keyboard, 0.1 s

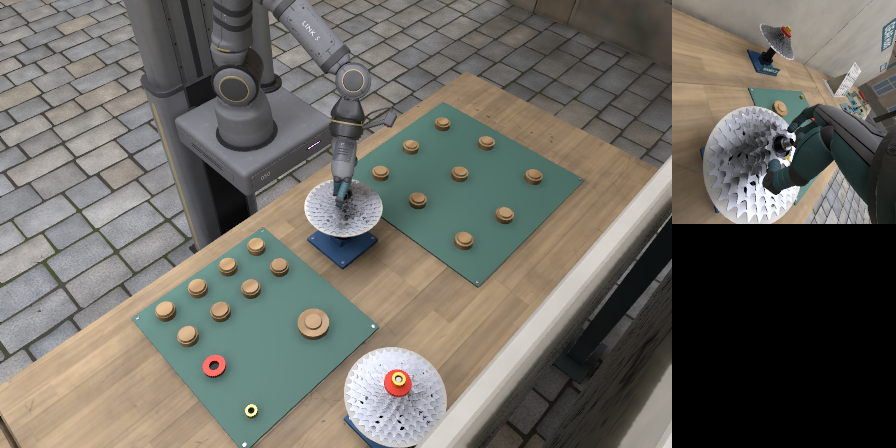R 23 751 709, 1 100 -1, -26 0 -97, 30, tips 13 12 91, 13 70 91, 5 38 56. Base. Camera 892, 1 77 64, 100 -1 0

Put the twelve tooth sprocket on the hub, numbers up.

> x1 thumb 0 -1 0 index 0 2 1
